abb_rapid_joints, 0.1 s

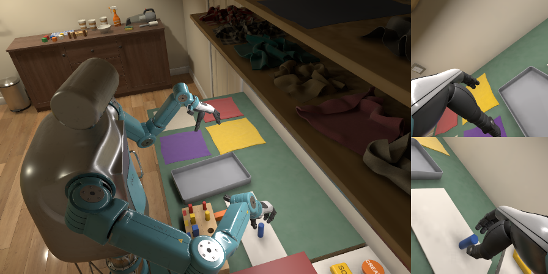R joints 69 31 -89 84 42 -47 48, 557 -110 91, -1 0 -100, 93 37 -1, 41, tips 15 19 125, 21 75 126, 4 76 125. L joints 23 26 8 123 19 -106 18, 460 360 243, 0 -1 -100, -97 -26 0, 96, tips 15 12 123, 21 -106 124, 4 -106 125. Torso joints 367. Base. Camera 265 -756 1033, 13 79 -60, 98 -20 -6
T_ROB_R: MoveAbsJ [68.7,30.7,-89.3,84.2,41.5,-47.2,47.7], vmax, fine, tool0;
T_ROB_R: g_MoveTo 41.5;
T_ROB_R: Set_thumb [15.4,18.8,124.8];
T_ROB_R: Set_index [21.3,75.0,125.7];
T_ROB_R: Set_middle [4.0,75.5,125.3];
T_ROB_L: MoveAbsJ [22.8,25.6,7.6,123.2,18.6,-106.0,18.1], vmax, fine, tool0;
T_ROB_L: g_MoveTo 96.0;
T_ROB_L: Set_thumb [15.2,12.0,123.1];
T_ROB_L: Set_index [21.2,-105.7,124.2];
T_ROB_L: Set_middle [4.1,-106.2,125.3];
Set_torso [366.8];
Set_base [0.0,0.0,0.0];

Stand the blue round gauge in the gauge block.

T_ROB_R: MoveAbsJ [66.7,29.6,-89.4,81.7,39.6,-45.1,48.0], vmax, fine, tool0;
T_ROB_R: g_MoveTo 41.4;
T_ROB_R: Set_thumb [15.5,18.6,124.8];
T_ROB_R: Set_index [21.2,75.0,125.7];
T_ROB_R: Set_middle [4.0,75.8,125.2];
